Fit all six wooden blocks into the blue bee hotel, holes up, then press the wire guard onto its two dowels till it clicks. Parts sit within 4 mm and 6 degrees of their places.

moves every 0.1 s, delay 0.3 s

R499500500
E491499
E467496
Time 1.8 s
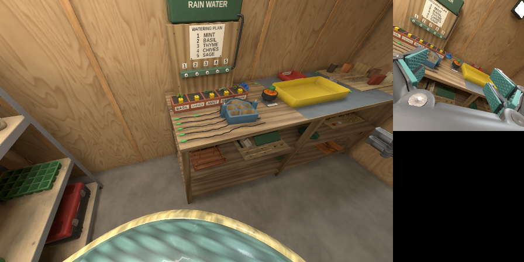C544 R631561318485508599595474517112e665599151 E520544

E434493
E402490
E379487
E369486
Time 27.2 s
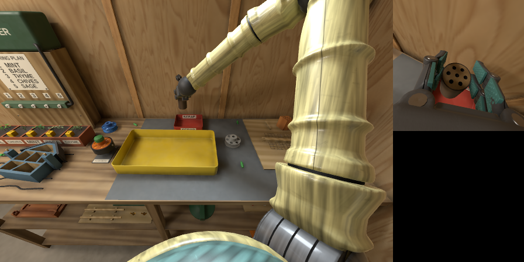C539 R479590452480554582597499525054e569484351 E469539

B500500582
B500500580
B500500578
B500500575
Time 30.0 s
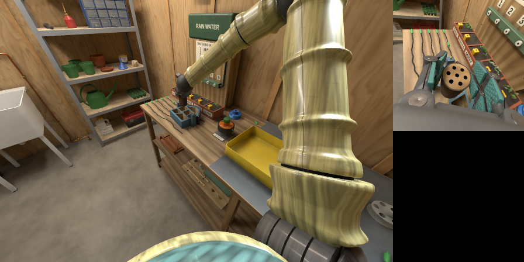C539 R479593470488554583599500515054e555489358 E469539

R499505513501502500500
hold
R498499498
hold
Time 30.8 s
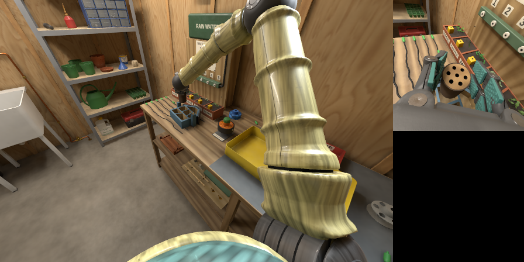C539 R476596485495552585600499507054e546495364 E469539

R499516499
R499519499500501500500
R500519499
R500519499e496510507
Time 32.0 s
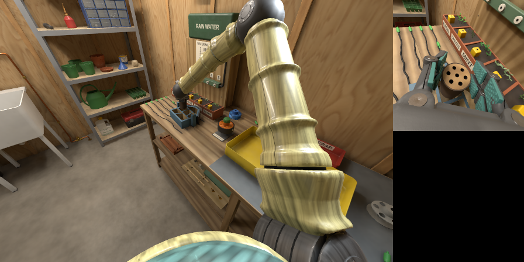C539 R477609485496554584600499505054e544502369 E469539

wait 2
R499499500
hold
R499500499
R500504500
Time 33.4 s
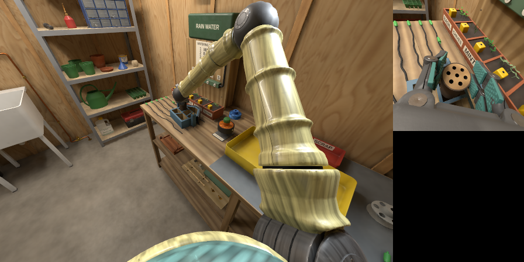C539 R476618485497555584600498505054e542508373 E469539

hold
hold
hold
R500500500500500500511
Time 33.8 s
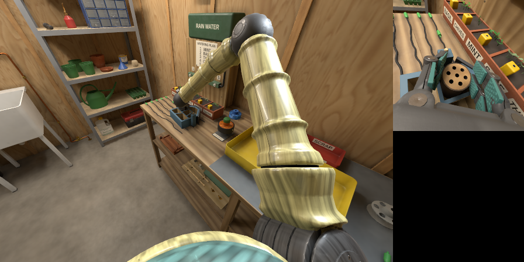C539 R476624485496555584600498505054e542511374 E469539

R500498500
R499489499
R499478499e498485491
R500467499e498478486
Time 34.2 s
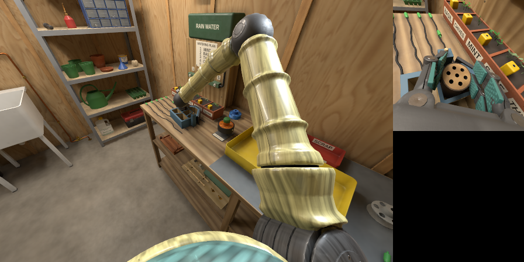C539 R476624485496555584600498505057e542511374 E469539

R500459497500500500506
R504458490500499500500
R509462480500498500500
R516476469499497500500
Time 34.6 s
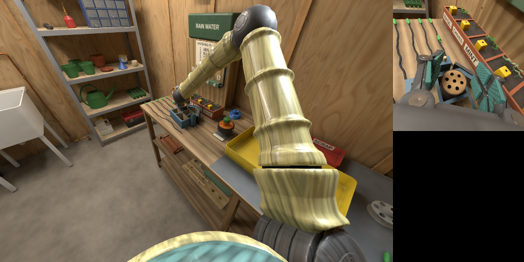C539 R476613485496555584600498506068e543502369 E469539

R520491460499496500500e536481482
R522499457499495500500e541486484
R522501456500495500500e543490485
R522501456500495500500e544493485
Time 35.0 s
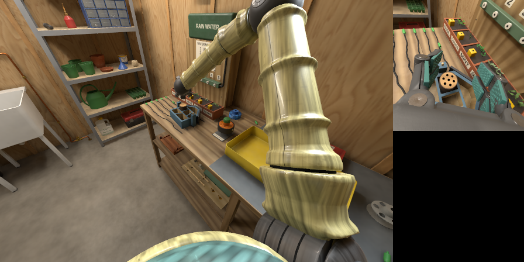C539 R481600475493555583600499509071e555492361 E469539

R522501456499495500500e543495484
R521500458499495500500e542496483
R519500461500495500500e539498483
R516501468500496500500e531499486
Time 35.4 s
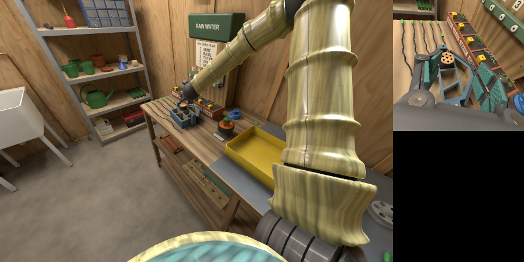C539 R491600456487555582599499517071e575488354 E469539

R511501476499497500500e522499489
R505501487e511499494
R502501496500500500500e503500499
hold
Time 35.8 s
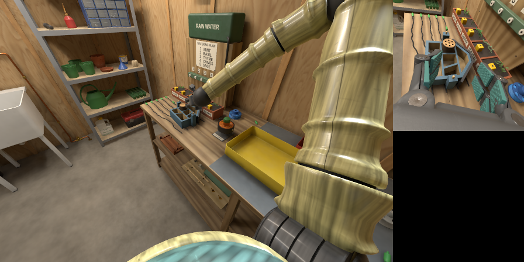C539 R499600441481555581597499523071e589488348 E469539

R499500500
hold
R499495499e500495499
R500487500e500487499
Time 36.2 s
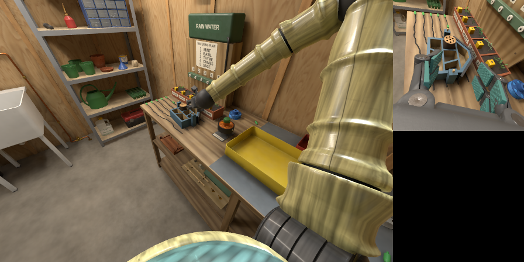C539 R500600439481555581597499524071e590488347 E469539

R500479500e500480499
R499474499e500476498
R499475499e500476497
R500478500e500478498
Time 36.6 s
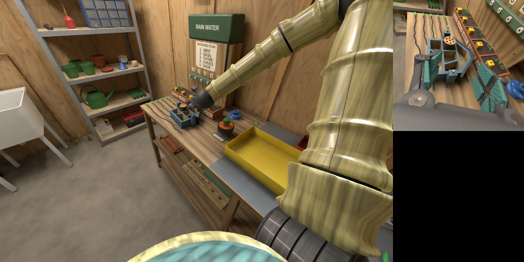C539 R500599439481555581597499524071e589486347 E469539

R500480500e500480500
R500480500e500480501
R499483499e500482503
R499490499e500488505
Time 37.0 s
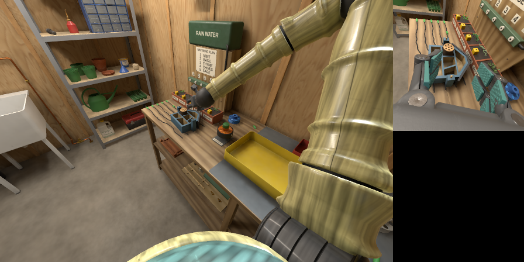C539 R500598439481555581597499524071e589487346 E469539

hold
hold
hold
hold
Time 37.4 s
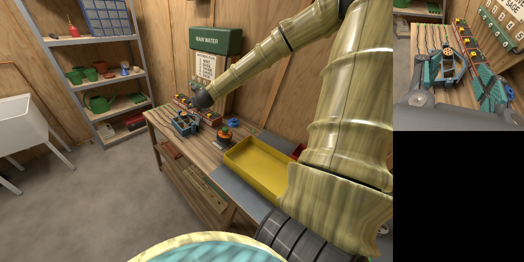C539 R500600439481555581597499524071e589488348 E469539

hold
B500500499
B500500494
B500500487
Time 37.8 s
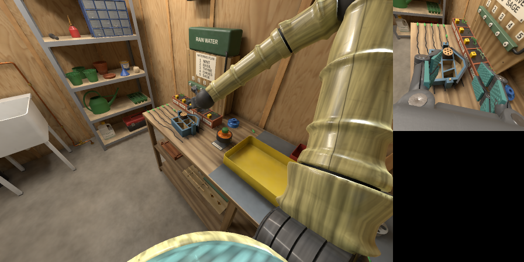C539 R500600439481555581597499524071e589488347 E469539

B500500480
R501499499 B500500473
R501499500 B500500466
R501499500 B500500460
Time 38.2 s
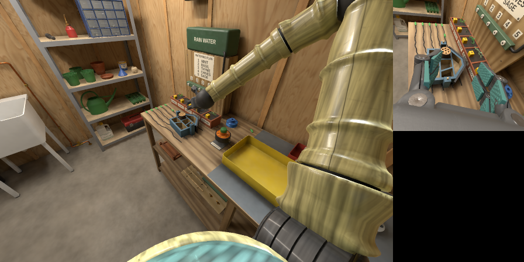C539 R500600439481555581597499524071e589488347 E469539

B500500454
R501499499 B500500448
B500500442
B500500437
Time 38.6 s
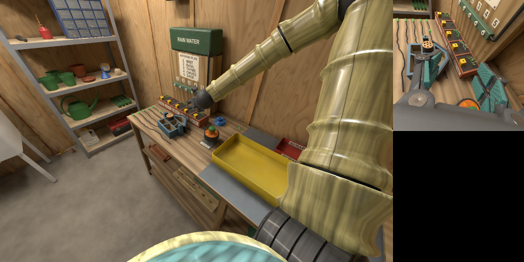C539 R500600439481555581597499524071e590488347 E469539

B500500433
R500499499 B500500429
B500500425
B500500423
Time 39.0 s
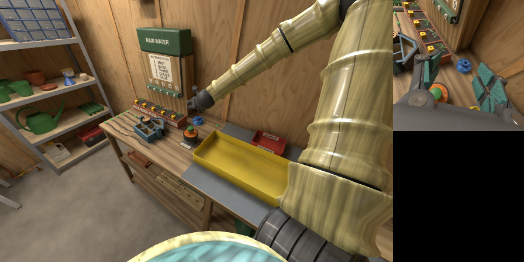C539 R501600439481555581597499524071e593488345 E469539

R500500499 B500500420
B500500418
R500499499 B500500416
B500500416
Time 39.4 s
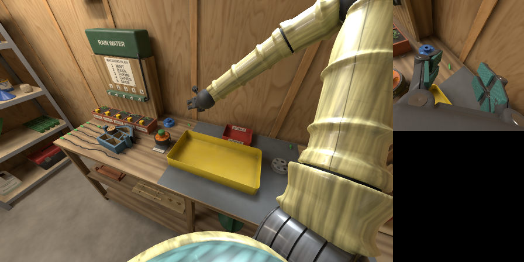C539 R501600439481555581597499524071e590488347 E469539

B500500416
B500500416
B500500417
B500500419
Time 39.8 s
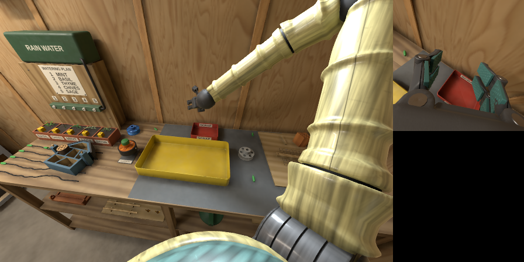C539 R501600439480555581597499524071e594488344 E469539

B500500421
B500500423
B500500427
B500500430
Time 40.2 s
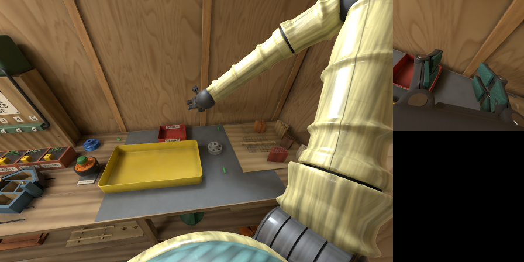C539 R501600439480555581597499524071e594488344 E469539

B500500435
B500500440
R498500500 B500500445
B500500450
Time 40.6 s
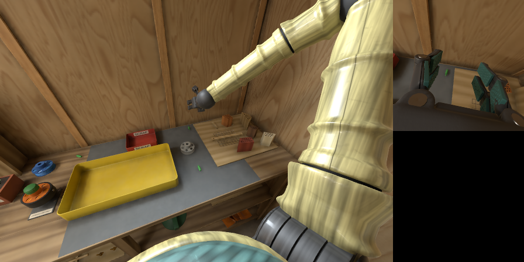C539 R501600439480555581597499524071e593488345 E469539

B500500456
R499499499 B500500462
R498499499 B500500469
B500500475
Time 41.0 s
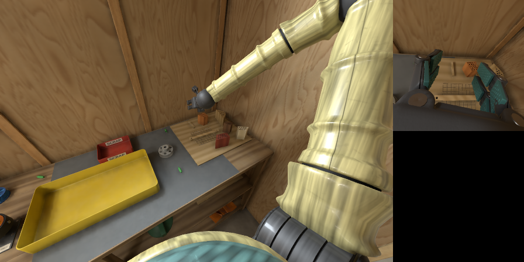C539 R501600439480555581597499524071e590488347 E469539

B500500482
R498500500 B500500490
hold
hold
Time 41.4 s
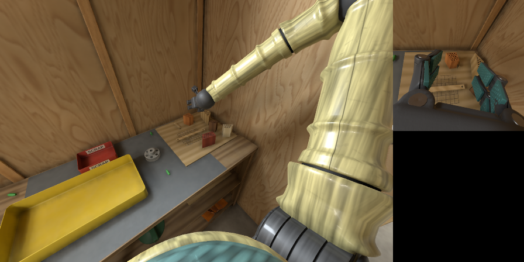C539 R500600439480555581597499524071e590488347 E469539

hold
hold
R501500501
R503504509500499500500
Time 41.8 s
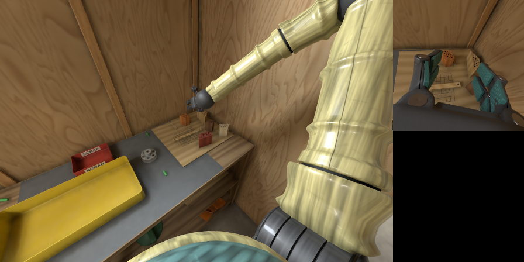C539 R500600439481555581597499524071e590488347 E469539

R507509518500498500500
R511515529500496500500
R515519537500495501500
R517521541501495501500
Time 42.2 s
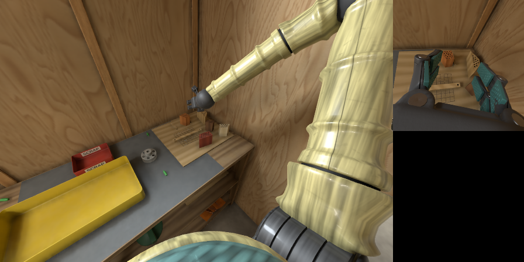C539 R501601440480555581597499524071e590489348 E469539

R518522543501495501500e514531518
R517521543501495500500e511530517
R516521543501495500500e512533517
R517521543501495501500e513536517
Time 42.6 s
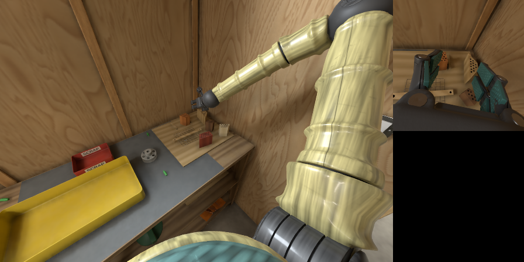C539 R507610458474555579595500531071e597503357 E469539

R518522542501495501500e513537516
R516524536501495501500e511538516
R512526528501496501500
R507527517
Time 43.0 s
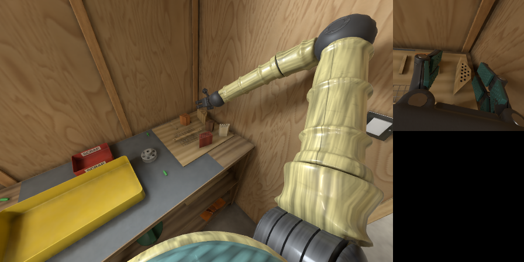C539 R515619477468554578592500539071e601517364 E469539

R503524507501499500500
R500514501
hold
R499498499
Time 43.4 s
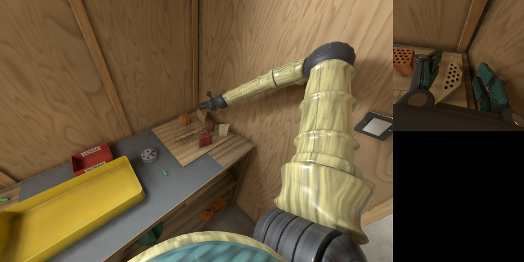C539 R519631487464554576590500543071e604531369 E469539

hold
hold
hold
hold
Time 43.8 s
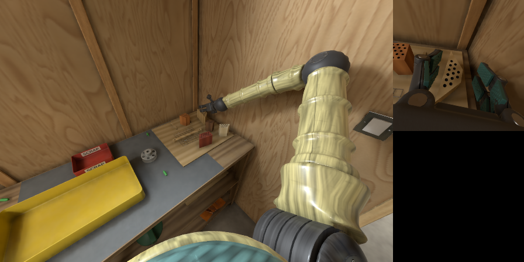C539 R519633488463553576590500543071e605532370 E469539

R500499499
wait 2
R500500500
hold
R496502503
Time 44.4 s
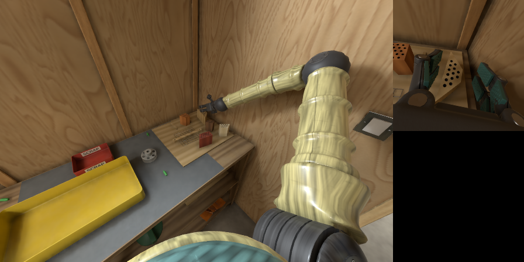C539 R520633488463553576590500543071e605533369 E469539

R491507510500501499500
R490514513
R493519509
R498520502500501500488
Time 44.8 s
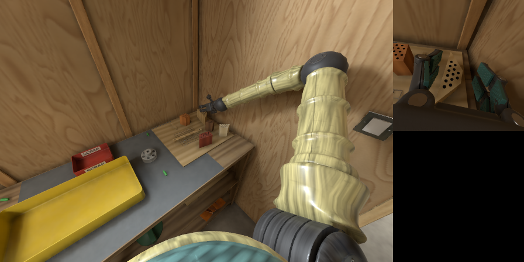C539 R519634489463553577590500543071e604533370 E469539

R501516499
R500511499
hold
hold
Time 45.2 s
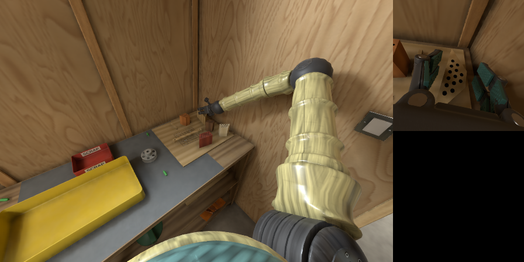C539 R516643492465554577591499542059e600540375 E469539

hold
R499499499500500500481
R499500499
hold
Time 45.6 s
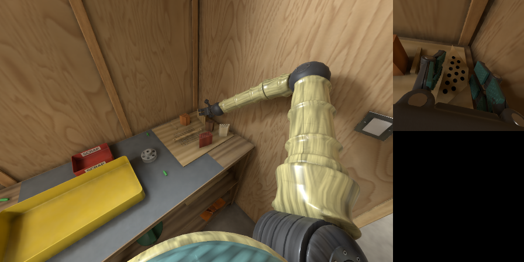C539 R516644492465553577591499542059e600541375 E469539

hold
hold
hold
hold
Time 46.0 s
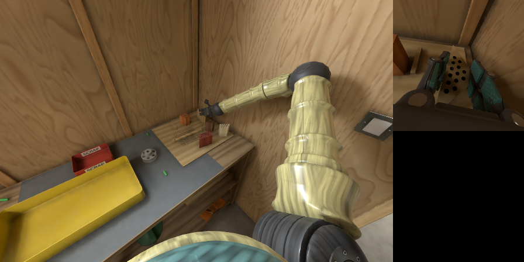C539 R516645492465553577591500542044e600541375 E469539

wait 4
R500499499
hold
hold
hold
R500488499
R500475499
R500461499e493466491
R499452498e491459488
R497448493e491454484
